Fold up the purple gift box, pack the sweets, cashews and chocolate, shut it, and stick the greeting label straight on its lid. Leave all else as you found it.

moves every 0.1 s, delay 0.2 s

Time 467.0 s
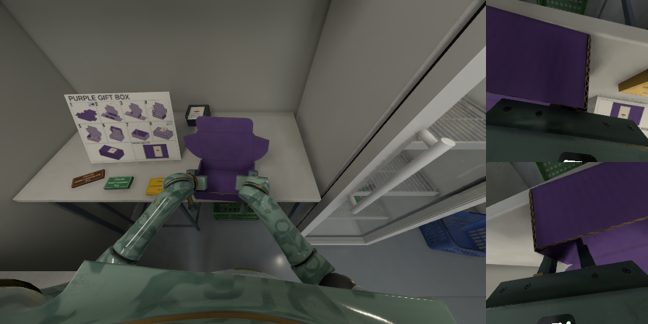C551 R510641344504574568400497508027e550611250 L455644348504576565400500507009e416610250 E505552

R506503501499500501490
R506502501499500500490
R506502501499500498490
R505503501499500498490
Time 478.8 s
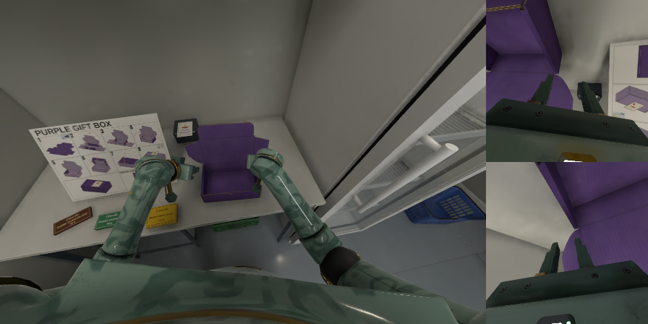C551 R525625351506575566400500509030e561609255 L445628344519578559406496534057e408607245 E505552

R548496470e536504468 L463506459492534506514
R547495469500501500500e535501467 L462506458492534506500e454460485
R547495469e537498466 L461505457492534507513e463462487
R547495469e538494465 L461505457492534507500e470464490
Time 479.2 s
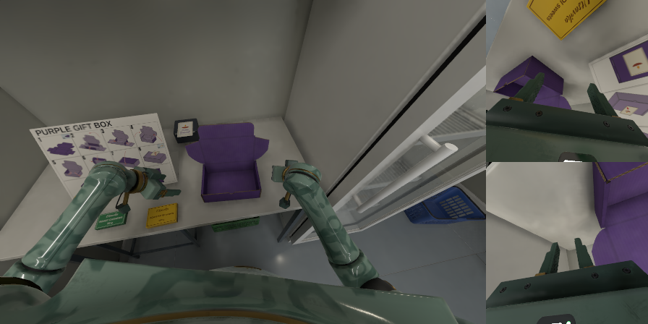C551 R542623339506575566400500509030e572611245 L432631329533586540430494571085e389595239 E505552

R544495472e537490466 L464505460492532506500e477468492
R527497482e524492478 L477503475495520504500
R510499493 L491501491498508501500
hold
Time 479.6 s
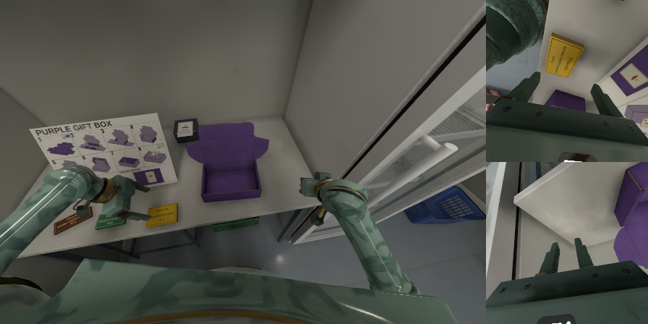C551 R563621325506574567400499510030e590608229 L414633310537592510476499597098e375579234 E505552

L499500500
hold
L500499499
hold
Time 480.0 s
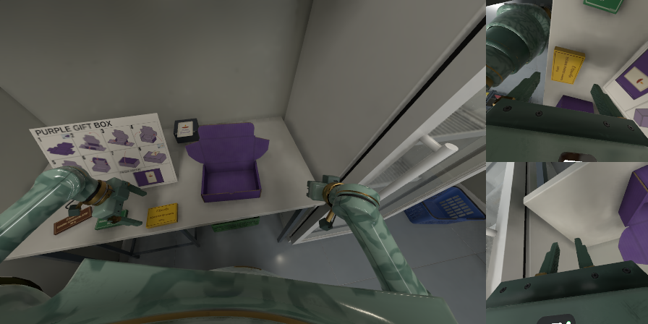C551 R564621324506575566400499510030e590608228 L413633309537592508479500598098e375578234 E505552

R501500500 L501499500
hold
L500499499500500501500
hold
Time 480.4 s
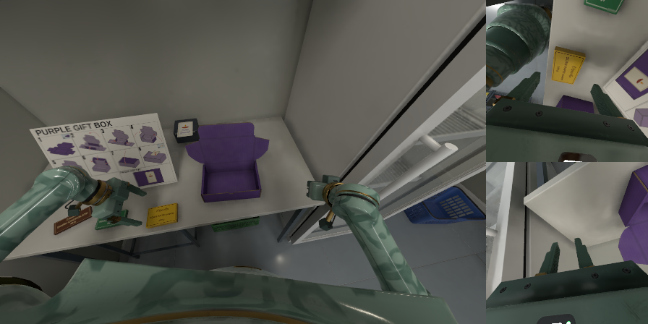C551 R564621324506575566400500510030e590608228 L414633309537593508479500598098e375578234 E505552

L500500500
L506508501
L516522502
L523531503500500500497
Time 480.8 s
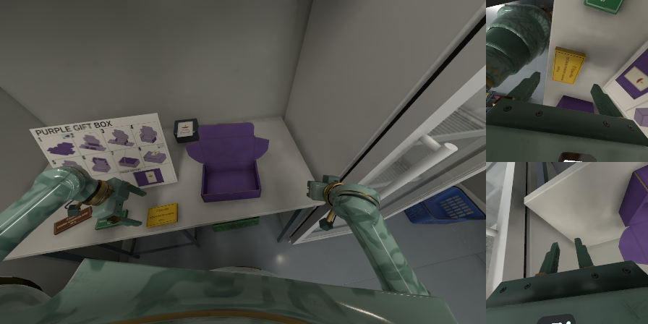C551 R564621324506575566400499510030e591608228 L413633309536593508479499598098e374578234 E505552

L523532504e521527505
L518529503500500500497
L512525502
L507517501500500500497
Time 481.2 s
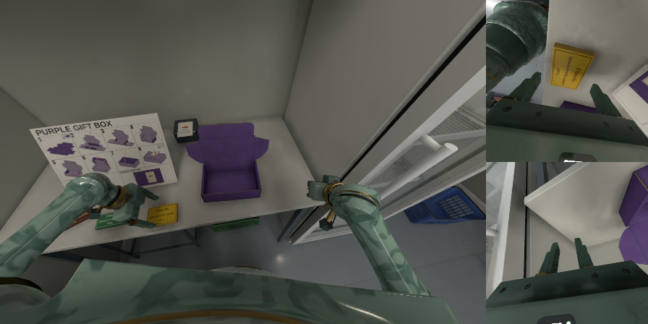C551 R564621324506575566400500510030e590608228 L423646310536593508479500598092e383589237 E505552

L503507500
hold
hold
L500500500501500500497
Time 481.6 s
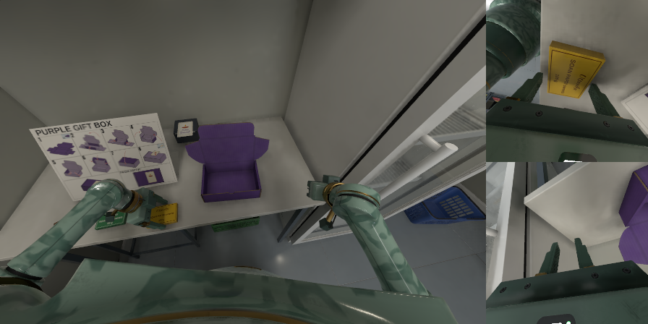C551 R564621324506575566400499510030e590608228 L425652311536593507479500598089e385592237 E505552

hold
L500500499500500500497
hold
L500499500500500500497
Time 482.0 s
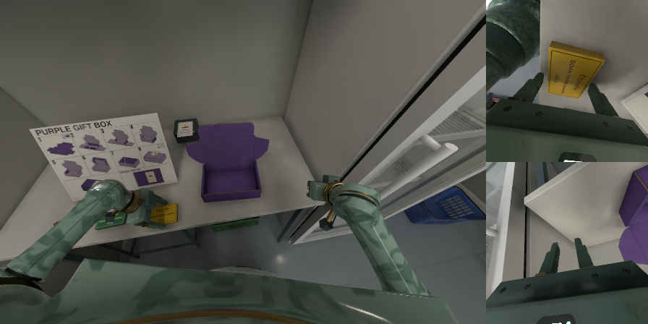C551 R564621324506575566400499510030e590608228 L425652311536593508479499598083e385592237 E505552

hold
L500500500500500500497
hold
L500500500500500500497
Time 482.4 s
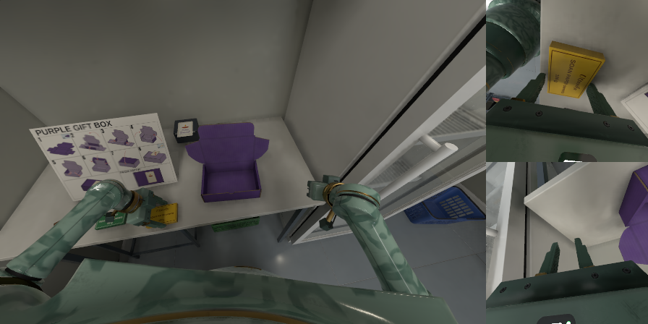C551 R564621324506575566400500510030e591608228 L425652311536593508479500598080e385592237 E505552

hold
L500499500500500500497
hold
hold
hold
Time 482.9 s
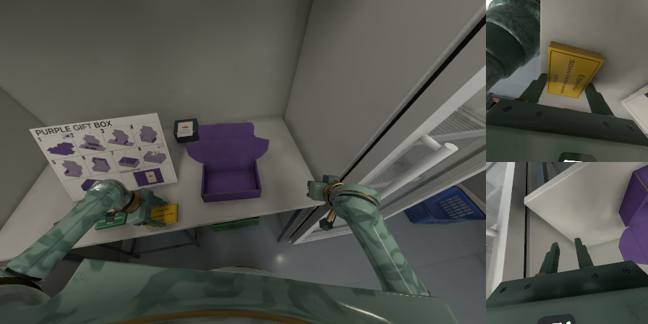C551 R564621324506575566400500510030e591608228 L425652311536593508479500598074e385592237 E505552

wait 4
L500500500
hold
hold
L500480501
L501460504500499500500e484483507
L502456514500494500500e486485514
L505464526500487499500
L510473538500478499500
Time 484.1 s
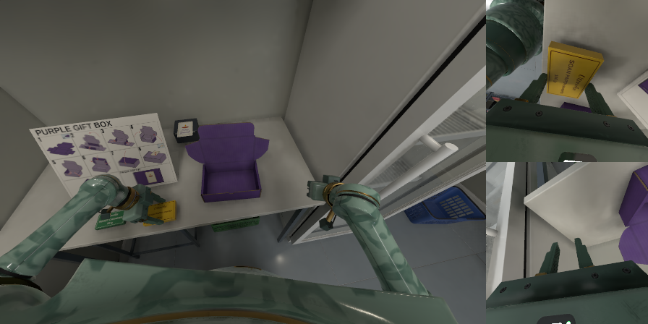C551 R564621325506574566400499510030e591608228 L425642312536593509478500597074e381587240 E505552

L516481544500472500500e512509533
L523486543500469500500e521516533
L530489538500468500500e526519532
L537493530500468500500e532521530
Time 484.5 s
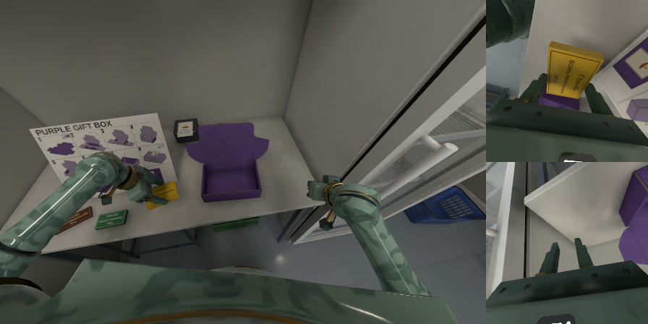C551 R564621324506575566400500510030e591608228 L429632326532593518451500587074e382588250 E505552

L544495524501468500500e539522528
L550496517501468500500e547523526
L555497511501468500500e555523523
L557499507500468500500e563521520
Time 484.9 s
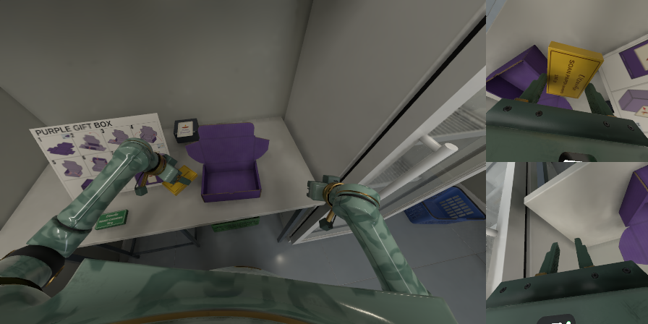C551 R564621324506575566400500510030e591608228 L447629341518593532414500550074e401599266 E505552

L555501507500468500500e567517516
L545507508501473500500
L534515509501480499500
L519525508500489499500
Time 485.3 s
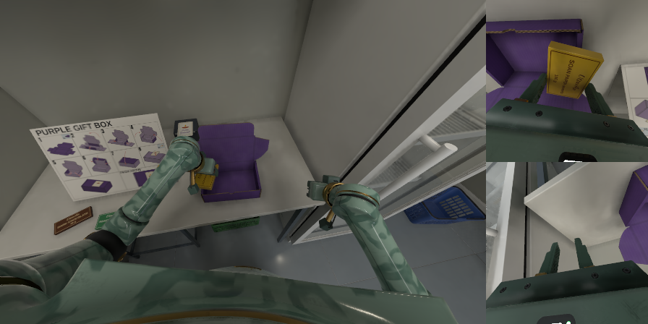C551 R564621324506575566401500510030e590608228 L468629344503593537401499511074e422605272 E505552

L507533506
L500536503
L498535500
L498528499
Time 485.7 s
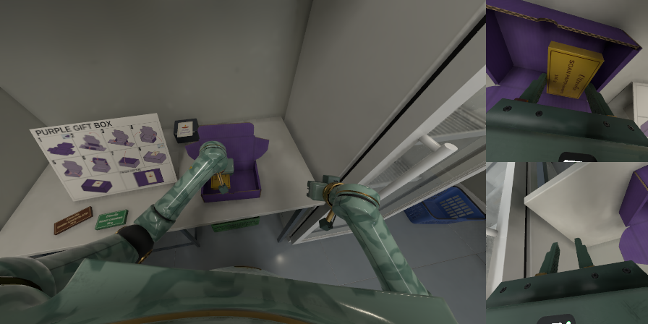C551 R564621324506575566400500510030e590608228 L478641348496593537400499492074e432606274 E505552

L498520499
L498510499
L499503499
hold
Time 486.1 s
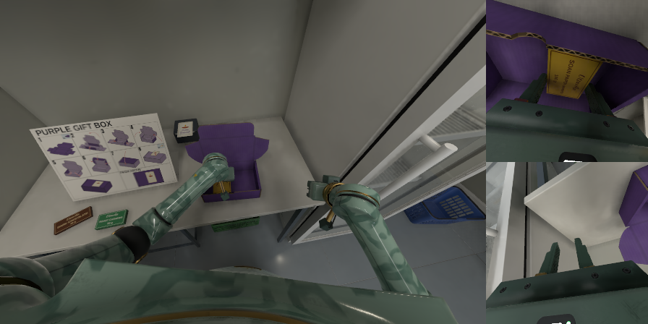C551 R564621324506575566400499510030e590608228 L478651348497593537400500492074e431606273 E505552

hold
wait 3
L499500499500500500510
hold
L500500500
